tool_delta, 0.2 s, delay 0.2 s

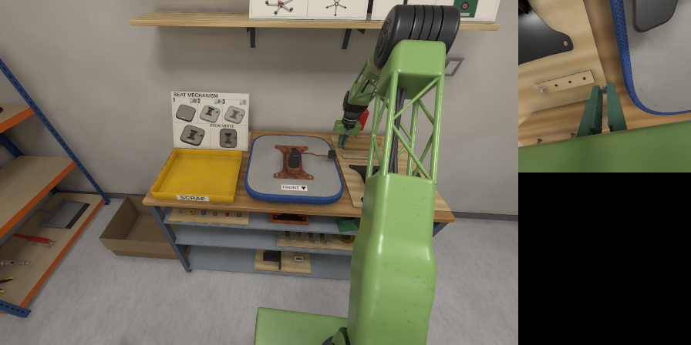R 418 656 879, 0 100 0, -100 0 6, 10. Base. Camera 1534, 0 69 72, 100 0 0

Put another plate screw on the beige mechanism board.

R501406525500500500490 B500500500
